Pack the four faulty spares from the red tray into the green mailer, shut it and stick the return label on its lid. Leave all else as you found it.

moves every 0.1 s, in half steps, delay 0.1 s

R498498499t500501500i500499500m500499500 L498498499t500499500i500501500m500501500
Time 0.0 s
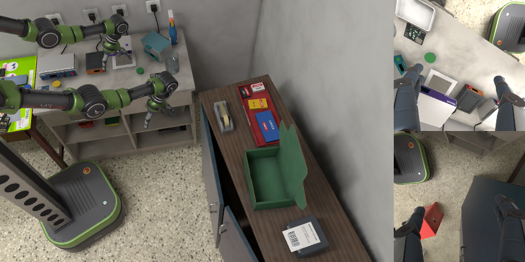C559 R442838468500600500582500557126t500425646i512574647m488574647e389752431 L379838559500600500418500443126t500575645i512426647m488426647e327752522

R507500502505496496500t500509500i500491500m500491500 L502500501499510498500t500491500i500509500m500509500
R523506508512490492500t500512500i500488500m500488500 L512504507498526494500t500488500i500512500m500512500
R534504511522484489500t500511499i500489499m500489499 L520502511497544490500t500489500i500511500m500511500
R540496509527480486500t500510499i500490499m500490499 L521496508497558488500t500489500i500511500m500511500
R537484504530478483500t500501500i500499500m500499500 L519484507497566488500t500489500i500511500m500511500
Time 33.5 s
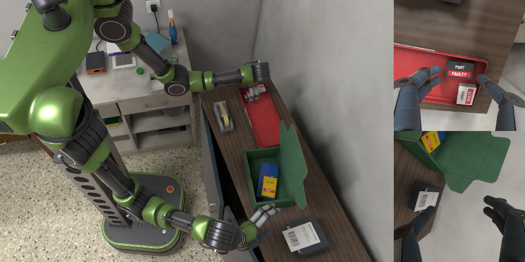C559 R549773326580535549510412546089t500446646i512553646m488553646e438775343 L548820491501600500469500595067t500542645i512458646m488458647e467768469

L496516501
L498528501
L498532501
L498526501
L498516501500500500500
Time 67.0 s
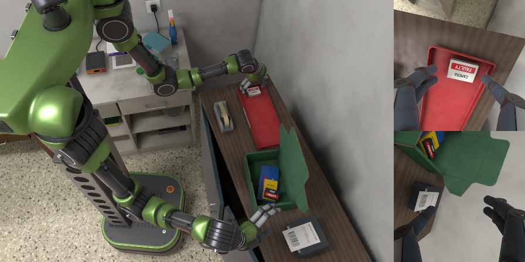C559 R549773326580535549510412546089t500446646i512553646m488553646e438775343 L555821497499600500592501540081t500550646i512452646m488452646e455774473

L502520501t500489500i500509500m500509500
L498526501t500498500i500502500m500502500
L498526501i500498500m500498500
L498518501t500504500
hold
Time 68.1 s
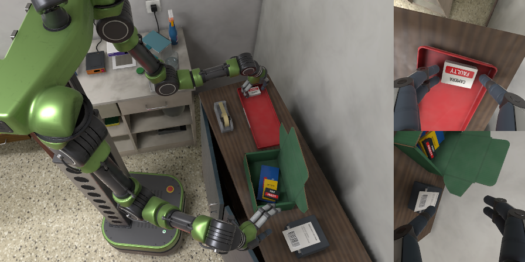C559 R549773326580535549510412546089t500446646i512553646m488553646e438775343 L556826498500600500592500540072t500545646i512456646m488457646e455773473

Lt500495500i500505500m500505500
Lt500495500i500505500m500505500
Lt500495500i500505500m500505500
Lt500495500i500505500m500505500
Lt500495500i500505500m500505500
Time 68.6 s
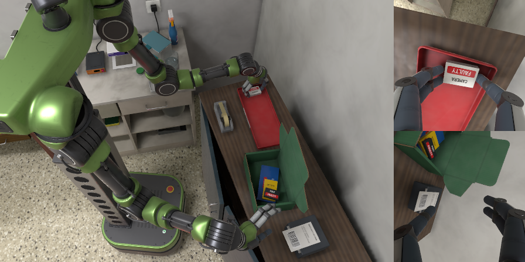C559 R549773326580535549510412546089t500446646i512553646m488553646e438775343 L556826498500600500592500540059t500539646i512464646m488463646e455773473

Lt500500499i500505500m500499500
Lt500501500i500505500m500499500
Lt500495500i500502500m500503500
Lt500490498i500504499m500507499
Lt500486498i500507499m500510499
Lt500488498m500509499
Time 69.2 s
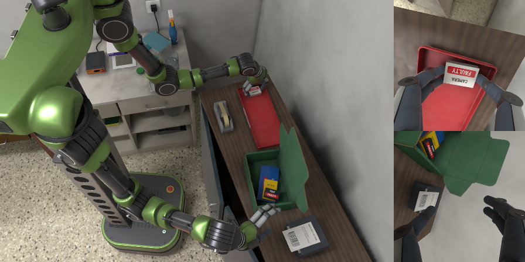C559 R549773326580535549510412546089t500446646i512553646m488553646e438775343 L556826498500600500592500540055t500537646i512467647m488464647e455773473

L498492501t500489498i500509498m500510498
L498482501
L499462496
L498440492500498500500
L498430471
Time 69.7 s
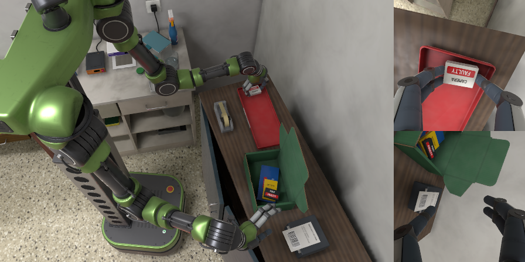C559 R549773326580535549510412546089t500446646i512553646m488553646e438775343 L556824498500600500592500540053t500536645i512467646m488465646e456773473

L496434443500496500500
L496446409501494502500
L495456385501494502500
L494464366501494502500
L493470356500494500500
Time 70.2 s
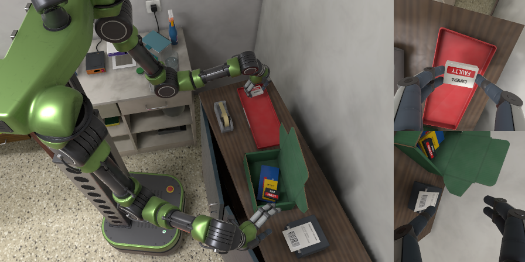C559 R549773326580535549510412546089t500446646i512553646m488553646e438775343 L556812486499600500591500542053t500536645i512467646m488465646e456773470

L493474350499492498500
L492476346499492498500
L491478344499492498500
L492478342499494496500
L492480342499494496500
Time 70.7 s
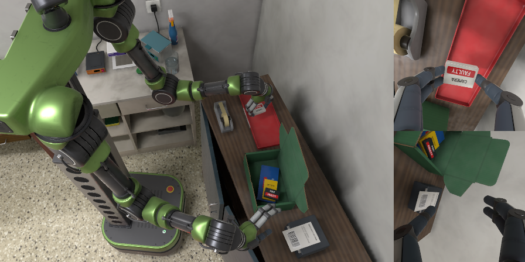C559 R549773326580535549510412546089t500446646i512553646m488553646e438775344 L555807456500600501588500547053t500536645i512467646m488465646e457773461

L494478341499494496500
L495480343499492496500
L500480346
L504484351498494499500
L509486355
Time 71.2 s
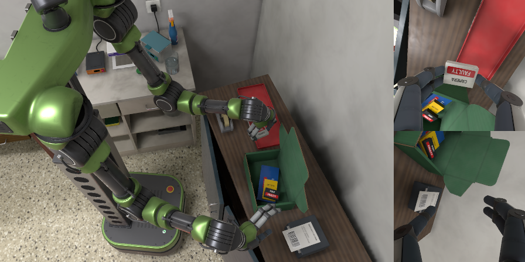C559 R549773326580535549510412546089t500446646i512553646m488553646e438775343 L555803424503600501586497551053t500536645i512467646m488465646e461769449

L513490362
L519498373499498502500
L519512394497500505500
L515530423499500504500
L509554452499500504500
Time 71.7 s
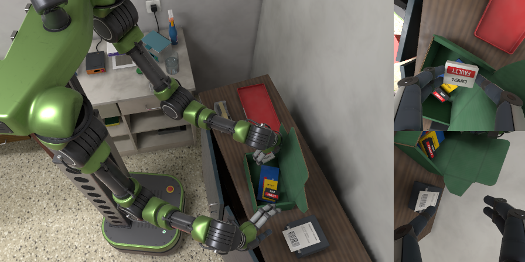C559 R549773326580535549510412546089t500446646i512553646m488553646e438775344 L558803397502600500585499553053t500536645i512467646m488465646e471760435

L502576479
L500582492
L496580501
L496564501
L497546503
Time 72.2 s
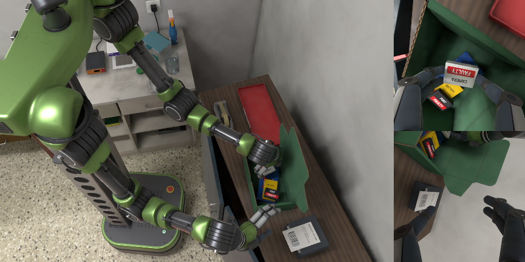C559 R549773326580535549510412546089t500446646i512553646m488553646e438775344 L559816390499600500585501553053t500536645i512467646m488465646e474756431

L498528501
L499514502
hold
hold
hold
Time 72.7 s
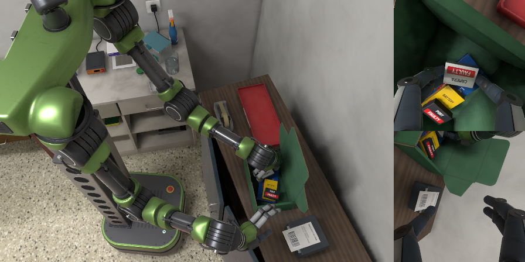C559 R549773326580535549510412546089t500446646i512553646m488553646e438775344 L559823390499600500585500553053t500536645i512467646m488465646e474756431

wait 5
R497496503 L499496502t500495499i500504499m500505499
R500494506 L499492502t500501500i500501500m500501500
R508490521504504501500 L499484502t500501500i500498500m500498500
R520488540511506501500 L497474503t500502500i500497500m500497500
R533484561515510502500 L497466505494500500500t500503500i500496500m500496500
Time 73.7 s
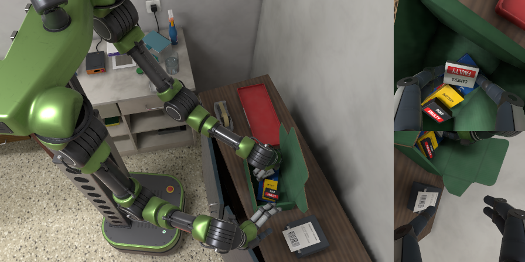C559 R550772327580535549511411545089t500446646i512553646m488553646e438775344 L559822390499600500585500553057t500538645i512466646m488463646e474756431

R541480575519512501500 L498460507487502500500t500504500i500494500m500496500
R546476584520514503500 L497464511481504499500
R550474590522516504500 L494470516477506499500
R553474593523516506500 L492478521472506498500
R553476595525514505500 L490484522468506499500
